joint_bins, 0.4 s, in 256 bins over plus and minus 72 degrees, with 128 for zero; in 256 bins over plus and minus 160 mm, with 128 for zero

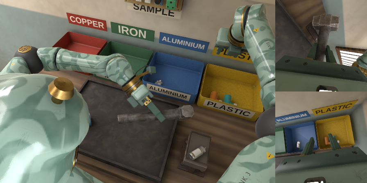R joints 121 25 -101 54 -108 82 -3, 737 -218 253, 50 7 -86, 16 -99 1, 48. L joints 96 26 -89 101 -74 49 9, 446 -90 149, -17 -81 -56, -54 -40 75, 28. Torso joints 262. Base. Camera 86 -189 711, 58 29 -76, 45 -89 0

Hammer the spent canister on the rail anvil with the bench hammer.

128 128 128 128 128 128 128 112 150 126 105 143 89 109 190 0 128 128 128 128
